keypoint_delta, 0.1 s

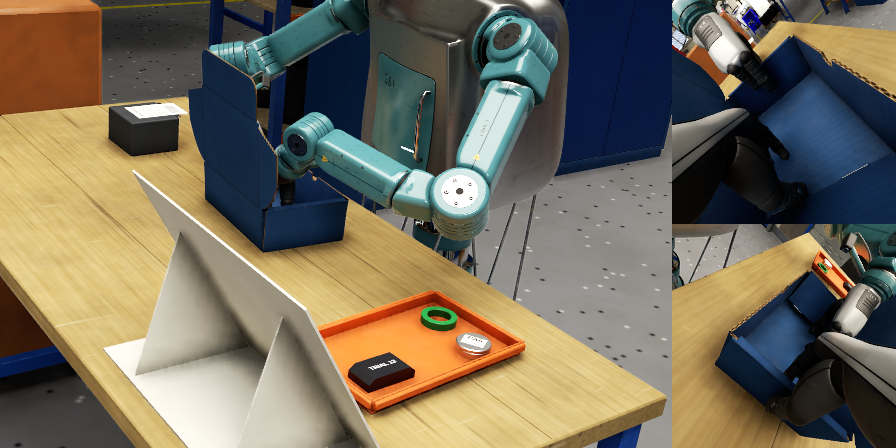R -109 721 1855, -9 99 13, 49 16 -86, 4, tips 14 32 124, 16 58 125, 6 44 58. L -50 748 1707, -1 100 -1, 64 -1 -77, 21, tips 16 -21 124, 15 -71 125, 6 -43 73. Base. Camera 765, 4 40 92, 100 -9 0

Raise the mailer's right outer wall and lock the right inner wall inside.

R497518506508500498504499505t501505499i499500500m500500510 L499505500505500495499502502t500501500i500498501m500500499 B500500500
